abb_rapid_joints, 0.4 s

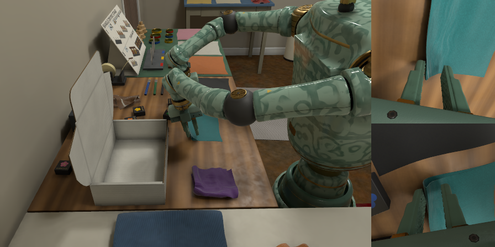R joints 90 44 -98 85 125 -103 -16, 492 -273 29, -26 -1 -96, -96 1 26, 23. L joints 83 -7 -87 52 122 -112 4, 493 -52 30, -26 1 -97, -97 2 26, 23. Torso joints 267. Base. Camera 527 785 648, -1 -82 -57, -100 1 0
T_ROB_R: MoveAbsJ [89.8,44.0,-98.5,85.5,125.4,-102.8,-16.0], vmax, fine, tool0;
T_ROB_R: g_MoveTo 22.8;
T_ROB_L: MoveAbsJ [82.9,-6.6,-87.1,52.5,122.1,-111.7,4.5], vmax, fine, tool0;
T_ROB_L: g_MoveTo 22.9;
Set_torso [266.8];
Set_base [0.0,0.0,0.0];

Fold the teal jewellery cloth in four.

T_ROB_R: MoveAbsJ [90.6,47.8,-96.6,93.0,117.5,-98.0,-13.9], vmax, fine, tool0;
T_ROB_R: g_MoveTo 26.8;
T_ROB_L: MoveAbsJ [84.9,-3.3,-88.1,61.8,116.1,-107.9,8.8], vmax, fine, tool0;
T_ROB_L: g_MoveTo 26.9;
Set_base [-0.1,0.0,0.0];
